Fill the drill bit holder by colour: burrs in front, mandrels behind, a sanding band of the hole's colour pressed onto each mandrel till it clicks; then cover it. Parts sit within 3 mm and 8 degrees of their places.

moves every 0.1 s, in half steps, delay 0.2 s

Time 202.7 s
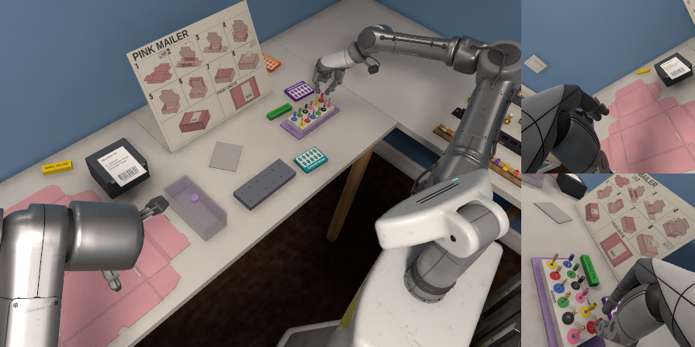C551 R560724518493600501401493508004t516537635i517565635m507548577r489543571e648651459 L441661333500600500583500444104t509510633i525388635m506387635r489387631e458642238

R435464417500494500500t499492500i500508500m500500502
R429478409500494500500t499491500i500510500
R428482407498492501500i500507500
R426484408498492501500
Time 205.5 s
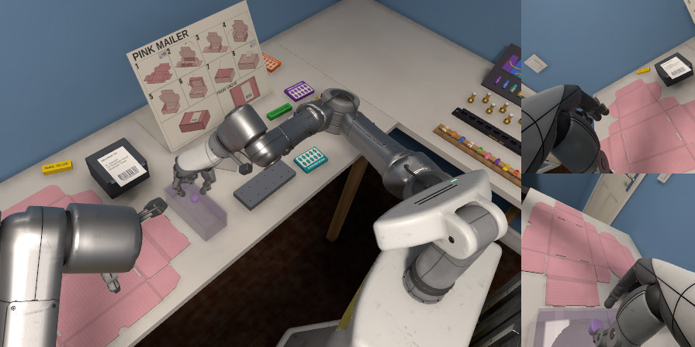C551 R470719409494600499402494481019t515526634i517576635m507547580r489543572e562701468 L440662333500600500583500444104t509510633i525388635m506387635r489387631e458642237

R503500501
R505512506
R505526511
R504532509
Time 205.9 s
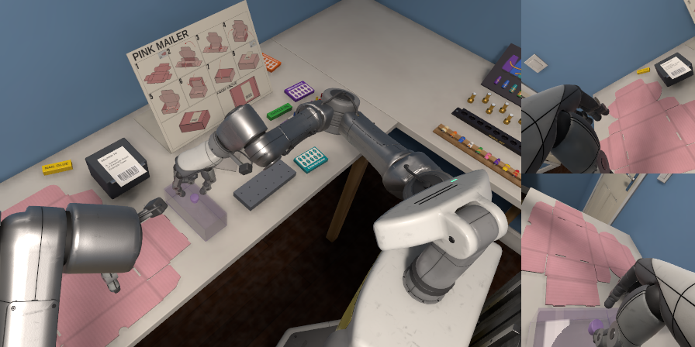C551 R470719409494600499402494481019t515526634i517576635m507547580r489543572e562701468 L440662333500600500583500444104t509510633i525388635m506387635r489387631e458642237

R504530505
R503518501
R502506499
hold
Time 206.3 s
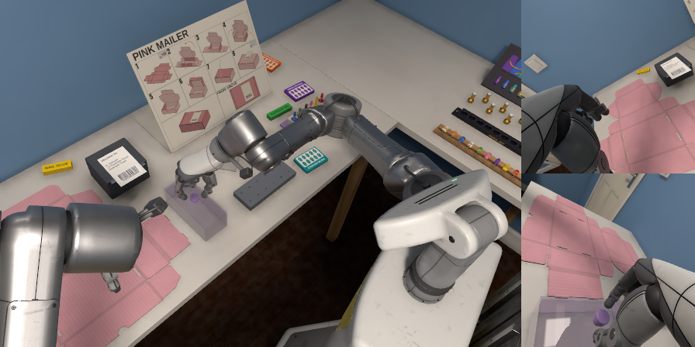C551 R471725411494600499402494481019t515526634i517576635m507547580r489543572e565705468 L440662333500600500583500444104t509510633i525388635m506387635r489387631e458642237

Rt501504500i500499500
Rt501507500i499495500
hold
Rt501505500i500495500
Rt501505500i501495500
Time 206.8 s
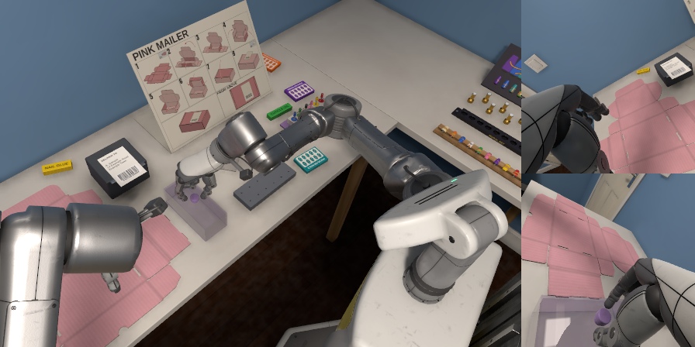C551 R471726411494600499402494481013t515531634i516573635m507547580r489543572e565706468 L440662333500600500583500444104t509510633i525388635m506387635r489387631e458642237

Rt500502500i500495500
Rt500499500i500495500
Rt500504499i500496499
Rt501511497i501492497m500500498r500500498
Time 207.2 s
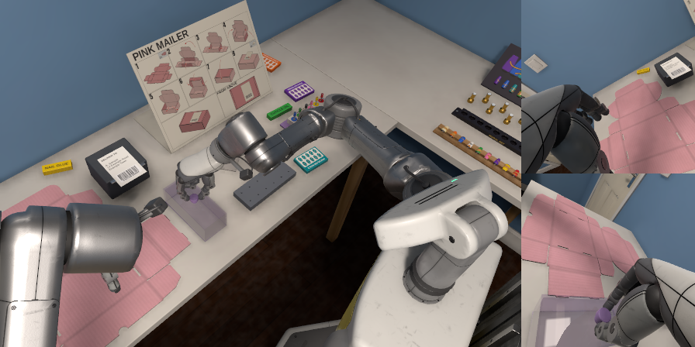C551 R471726411494600499402494481008t516534635i516569636m507547580r489543572e565706468 L440662333500600500583500444104t509510633i525388635m506387635r489387631e458642237

Rt502517495i502488496m500500496r500500497
Rt501516495r500500497
Rt501515495i502487496m500500497r500500497
Rt501514496m500500497r500500497
